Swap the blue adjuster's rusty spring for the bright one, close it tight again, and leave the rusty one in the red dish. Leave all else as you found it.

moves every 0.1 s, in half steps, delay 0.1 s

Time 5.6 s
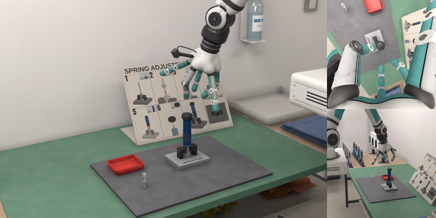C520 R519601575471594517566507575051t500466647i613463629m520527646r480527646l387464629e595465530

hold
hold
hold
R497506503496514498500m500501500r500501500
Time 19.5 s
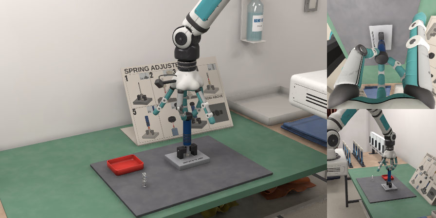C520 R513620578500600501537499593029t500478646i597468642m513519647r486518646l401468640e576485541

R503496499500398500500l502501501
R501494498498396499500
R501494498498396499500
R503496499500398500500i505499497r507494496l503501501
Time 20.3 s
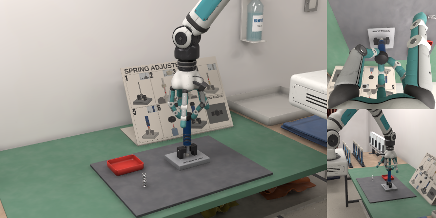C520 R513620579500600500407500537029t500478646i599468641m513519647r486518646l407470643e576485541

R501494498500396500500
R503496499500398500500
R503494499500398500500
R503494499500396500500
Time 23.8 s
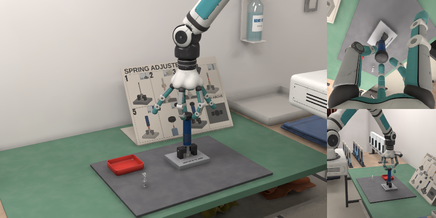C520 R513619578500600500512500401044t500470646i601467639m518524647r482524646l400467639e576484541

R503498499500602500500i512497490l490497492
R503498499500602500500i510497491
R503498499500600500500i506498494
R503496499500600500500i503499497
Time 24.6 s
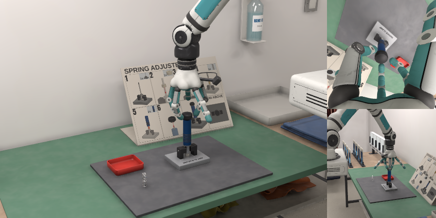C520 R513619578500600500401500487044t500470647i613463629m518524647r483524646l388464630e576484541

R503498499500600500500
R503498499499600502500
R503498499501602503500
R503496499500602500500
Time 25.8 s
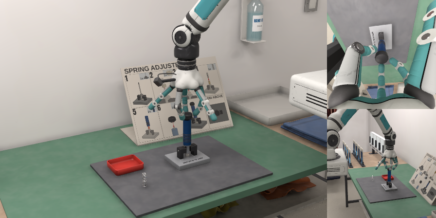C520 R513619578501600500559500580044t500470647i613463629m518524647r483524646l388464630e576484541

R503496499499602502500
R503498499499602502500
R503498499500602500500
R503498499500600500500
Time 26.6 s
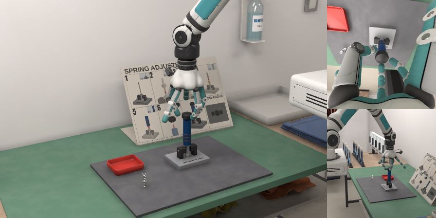C520 R513619578500600500594500467044t500470647i613463629m518524647r483524646l388464630e576484541

hold
hold
hold
R503500499
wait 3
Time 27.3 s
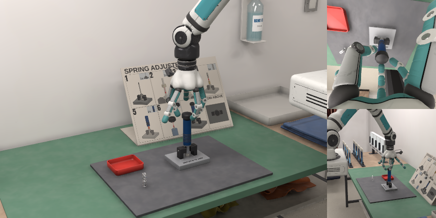C520 R513619578500600500594500467044t500470647i613463629m518524647r483524646l388464630e576484542

R503498499502498501500t500503500m498498500r501498500
R503498499502496501500t500507500m496495500r503495500
R503496497500496500500t500505500m495492500r505493500
R503496499500494500500t500505500m497496500r503496500
R503498499500490500500t500501500m500499500r503496500
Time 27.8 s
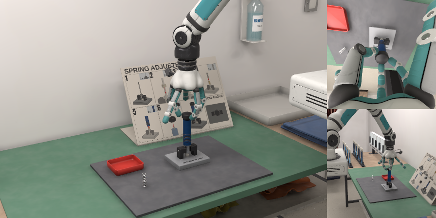C520 R513619578500600500595500469034t500475647i613463629m515521647r485520647l388464630e576484541

R503498499500480500500t500504498i499500501m498497498r502498498
R503498499500446500500t500508496i495501504m496493496r504495497l504501503
R502498501500414500500t500509496i494502505m495492496r505495496l506502505
R502496501500400500500i494502505l506502505
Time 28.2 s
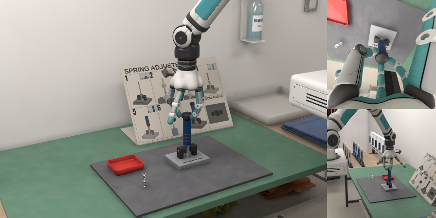C520 R513619578500600500600500491032t500476647i612464630m514520647r486518647l389464630e576484541

R503496499500398500500t500509496i494502505m496491496r506494496l506502505
R503496499500398500500t500510495i494502505m495490495r507493496l506502505
R502496501500398500500i494502505l506502504
R500496500500396500500i494502504m496489495r507494496l506502504
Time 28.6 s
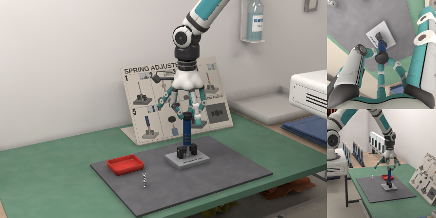C520 R513619578500600500578500563031t500477646i604466636m513520647r486518646l396466637e576484541

R500496500500396500500i494502504l507502504
R500496500500398500500i494502504l507502504
R501496498499398502500i494502503r508494496l507502504
R501496498499398502500l507502504
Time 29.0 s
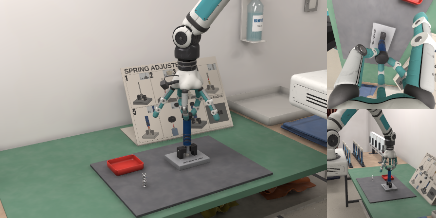C520 R513619578500600500510500599030t500478646i597468641m513520646r486518646l404469641e576484541

R501496498500398500500
R501496498500396500500i496501502
R501496498500396500500
R501496498500398500500
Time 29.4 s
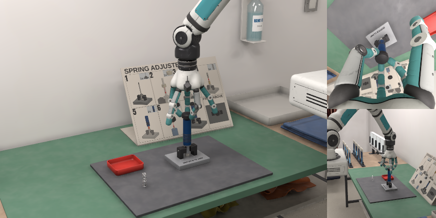C520 R513619579500600500436500577030t500478646i592470643m513520646r486518646l410471645e576484541

R500496496500398500500
R502496496500398500500
R502496496500398500500
R502496496500398500500
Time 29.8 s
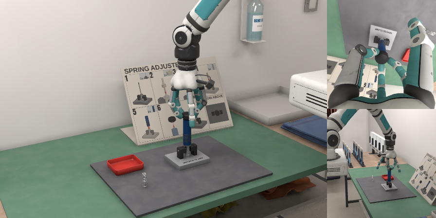C520 R513619579500600500400500510030t500477646i590471645m513520646r486518646l411471645e576484541

R502496496500396500500
R502496496500396500500
R503496497500398500500
R503496497500398500500
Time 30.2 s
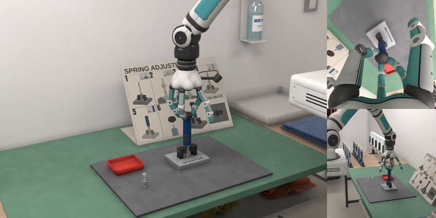C520 R513619579500600500423500436030t500477646i590471645m514519646r486518646l411471645e576484541

R503494497500398500500
R503494497500398500500
R503496497500398500500
R505496498500396500500
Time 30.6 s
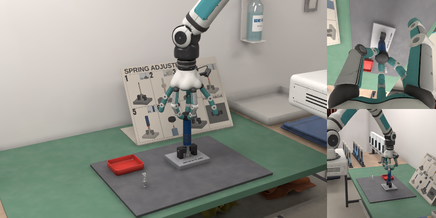C520 R513619578500600500490500400030t500477646i590471645m514519646r487518646l411471645e576484541

R505496498500396500500
R504494500500398500500
R504494500500426500500
R503496499500468500500
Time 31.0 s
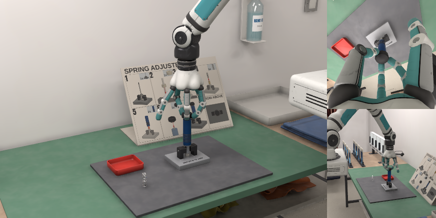C520 R513619578500600500564500423030t500477646i590471645m514519646r487518646l411471645e576484541

R503496499500492500500m497490496r507495496
hold
Rt500510496
R504496502500502500500t500505498m498495498r503497498
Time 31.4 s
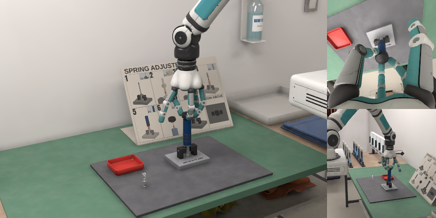C520 R513619578500600500574500433030t500477646i590471645m515519647r487518646l411471645e576484541

R504496502500504500500t500499500m499500500r499500500
R504496500500506500500m500501500
R504496500500508500500r499500500
R503496499500516500500t500500499m501501499r500501499
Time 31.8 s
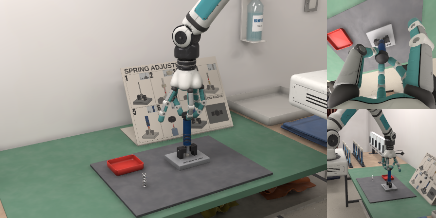C520 R513619578500600500573500431033t500475647i590471645m515520647r486519647l411471645e576484541

R503498499500526500500t500499499r500501499
R503498499499548502500t500496500m502503500r498503500
R503498499499578502500t500496500m502503500r497503500
R503498499500596500500t500498500i503499499l497499499
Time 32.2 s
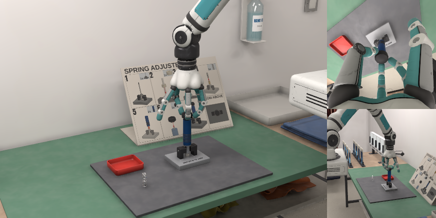C520 R513619578500600500555500417036t500473646i590471645m516521646r485521646l411471645e576484541

R503498499500600500500i513496493l487496492
R501498498500602500500i517495489l487496492
R503498499500602500500i515495489l487496491
R503498499500600500500t500499500i511496491l488496491
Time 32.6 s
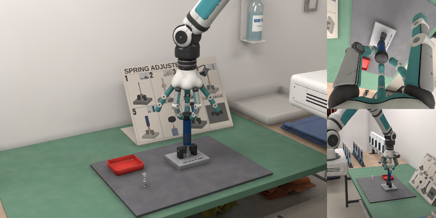C520 R513619578500600500483500401042t500471646i600467640m517523646r483523646l401468640e576484541

R503496499500600500500i507498494l490497492
R503496499500602500500i505499496r500501500
R503498499500602500500l496499497
R503498499500602500500
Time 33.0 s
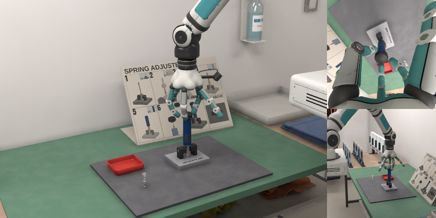C520 R513619578500600500419500442043t500470646i611464631m517524646r483523646l389464631e576484541

R503498499500600500500
R503498499500600500500
R503498499500602500500
R503498499500602500500
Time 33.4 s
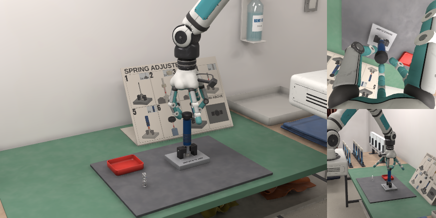C520 R513619578500600500401500515043t500470646i613464629m517524646r483524646l387464629e576484541

R503498499499600502500
R503498499501600503500
R503496499500602500500
R503496499500602500500
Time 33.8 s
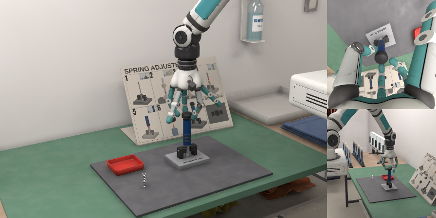C520 R513619578500600500440500580043t500470646i613464629m517524646r483524646l387464629e576484541

R503498499500600500500
R503498499500600500500
R503498499500602500500
R503498499500602500500
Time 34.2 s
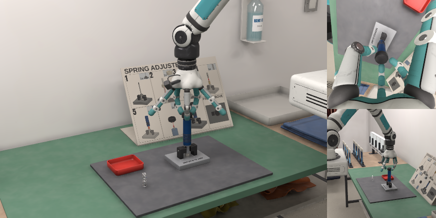C520 R513619578500600500513500599043t500470646i613464629m517524646r483524646l387464629e576484541

R503498499502600501500
R503498499502600501500
R503498499499602502500
R503498499499602502500
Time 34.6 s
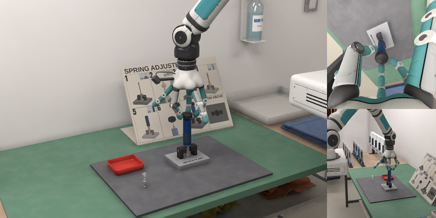C520 R513619578500600500579500561043t500470646i613464629m517524646r483524646l387464629e576484541

R503498499500602500500
R503496499500600500500
R503496499500588500500
R503498499500550500500
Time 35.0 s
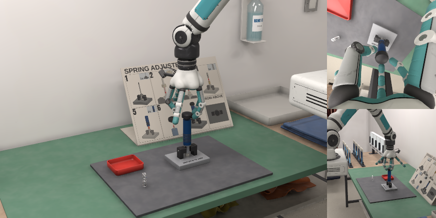C520 R513619578500600500599500488043t500470646i613464629m517524646r483524646l387464629e576484541

hold
hold
hold
R503498499500496500500t500503500m497497500r502497500
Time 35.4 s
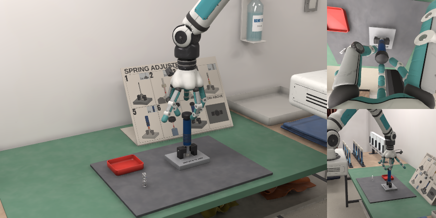C520 R513619578500600500594500466043t500470646i613464629m517524646r483524646l387464629e576484541

R503498499500494500500t500507500m495494500r504494500
R503498499500494500500t500510500m497496500r505492500
R503496499502490501500t500504500m497496500r502496500
R503496499502478501500t500500499m499498499r501500500
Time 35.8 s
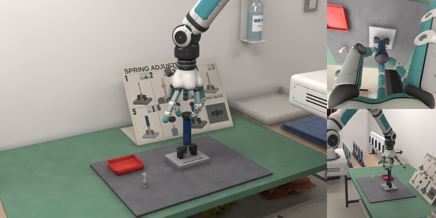C520 R513619578500600500595500470033t500476647i613464629m515520647r486520647l387464629e576484541

R503498499500446500500t500504498i499500501m497495498r503497498l501500501
R503498499500414500500t500509496i496501503m495492496r505495496l504501504
R503496499500400500500t500511495i493502506m495490495r506493495l506502505
R503496499500398500500l507502506
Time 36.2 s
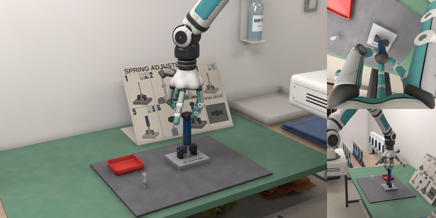C520 R513619578500600500600500509031t500477646i611464631m513520647r486519646l388464630e576484541

R503496499500396500500t500510495i494502505m495490495r506493496l506502505
R503496499500396500500i494502505l506502505
R500496500500398500500i494502505l506502505
R500494500500398500500i494502504l505502504
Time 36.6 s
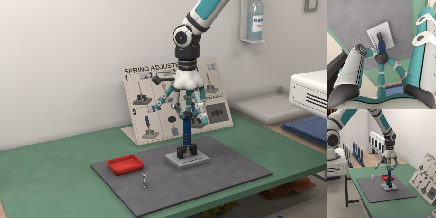C520 R513619578500600501564500577030t500477646i604466637m513519647r486519646l396466637e576484541

R501494498500398500500i497501502l503501502
R501496498500398500500
R501496498500396500500i497501501r507493496
R501494498500396500500
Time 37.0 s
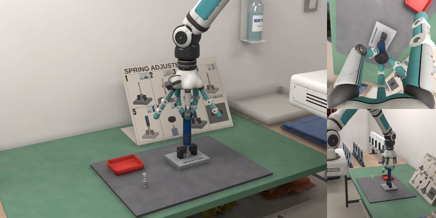C520 R513619578500600501491499600030t500477646i599468640m513520647r486519646l402468641e576484541

R501494498500398500500i496501502
R501496498500398500500i495502503
R501496498500396500500i494502503
R501494498500396500500
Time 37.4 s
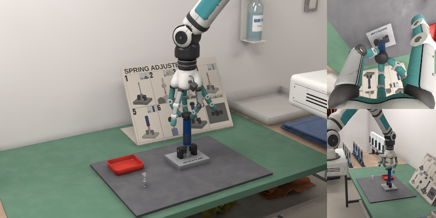C520 R513619579500600501423500564030t500477646i594469643m513519647r486518646l403469642e576484541

R501494498500398500500
R501494498500398500500
R502494496500398500500
R503496497500398500500
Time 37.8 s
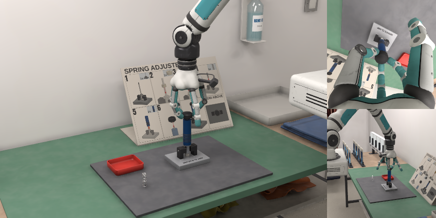C520 R513619579500600501400500490030t500477646i590471645m513519646r486518646l403469642e576484541

R503496497500396500500
R503494497500396500500
R503494497500398500500
R503496497500398500500
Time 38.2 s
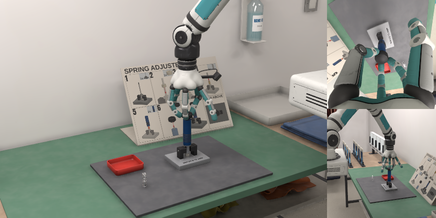C520 R513619579500600500437500422030t500477646i590471645m513519646r486518646l403469642e576484541

R503494499500396500500
R503494499500396500500
R503496499500398500500
R503494499500398500500
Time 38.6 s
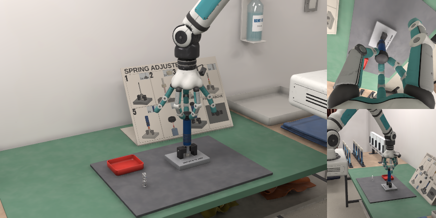C520 R513619578500600500511500401030t500477646i590471645m513519647r486518646l403469642e576484541

R503494499500398500500
R503494499502424501500
R503494499502466501500
Rt500511495i499500500m496490495r507494496
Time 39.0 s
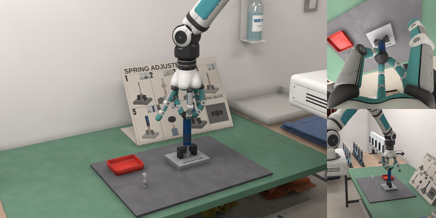C520 R513619578500600500572500431030t500477646i590471645m514519647r487518646l403469642e576484541

hold
hold
hold
hold
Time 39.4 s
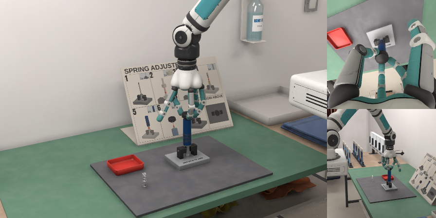C520 R513619578500600500575500433030t500477646i589471645m514519647r487519646l403469642e576484541

R504492500
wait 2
R502492501500502500500t500508497m496494497r504495498l498499499
R502492501500504500500t500502499m499498499r501499499l499500500
R503494499500506500500t500499500m500500499r500500499
R503494499500510500500m500500499r500500499l501500501
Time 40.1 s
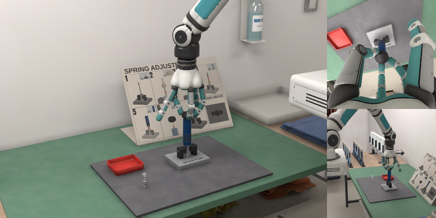C520 R513618578500600500574500432032t500477647i589471645m515520647r487519647l402468642e576484541

R503496499500518500500t500499500m500500499
R503498499500532500500m501500500r499500500
R503498499500562500500t500496500i502499499m502503500r498502500l498500499
R503498499500588500500m503504500r497503500
